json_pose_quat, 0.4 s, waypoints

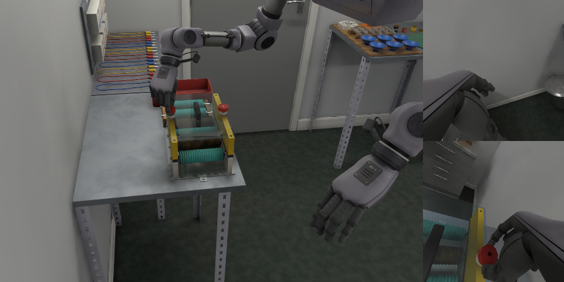R 435 -304 182, -1 0 -100, 71 71 0, 17, tips 14 23 124, 22 66 125, 5 44 66, -11 40 59, -27 38 54. L 355 387 285, 0 0 -100, -100 0 0, 96, tips 15 12 123, 26 -105 124, 5 -106 125, -16 -106 122, -40 -102 103. Base. Camera 840 729 836, -39 -71 -58, -88 47 2
{"right": {"position": [0.435, -0.304, 0.182], "rotation": [0.003, -0.384, -0.924, 0.001], "gripper": 0.017, "thumb": [0.014, 0.023, 0.124], "index": [0.022, 0.066, 0.125], "middle": [0.005, 0.044, 0.066], "ring": [-0.011, 0.040, 0.059], "little": [-0.027, 0.038, 0.054]}, "left": {"position": [0.355, 0.387, 0.285], "rotation": [0.000, 0.707, -0.707, 0.000], "gripper": 0.096, "thumb": [0.015, 0.012, 0.123], "index": [0.026, -0.105, 0.124], "middle": [0.005, -0.106, 0.125], "ring": [-0.016, -0.106, 0.122], "little": [-0.040, -0.102, 0.103]}, "base": [0.000, 0.000, 0.000]}

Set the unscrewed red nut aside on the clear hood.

{"right": {"position": [0.436, -0.303, 0.182], "rotation": [0.001, -0.142, -0.990, 0.001], "gripper": 0.002, "thumb": [0.017, 0.035, 0.122], "index": [0.021, 0.053, 0.121], "middle": [0.005, 0.045, 0.063], "ring": [-0.011, 0.040, 0.057], "little": [-0.027, 0.039, 0.052]}}
